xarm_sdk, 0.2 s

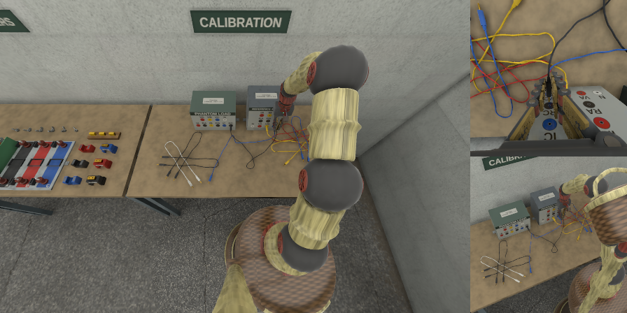R 637 -115 108, 0 0 -100, 9 100 0, 10. Base. Camera 43 184 925, 46 -5 -88, -10 -100 0
arm.set_servo_cartesian([637.4, -115.4, 108.0, 179.8, -0.2, 174.6])
arm.set_gripper_position(66)
base.move(0.0, 0.0, 0.0)

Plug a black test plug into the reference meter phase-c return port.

arm.set_servo_cartesian([647.3, -116.3, 107.8, 179.9, 0.0, 174.6])
arm.set_gripper_position(0)
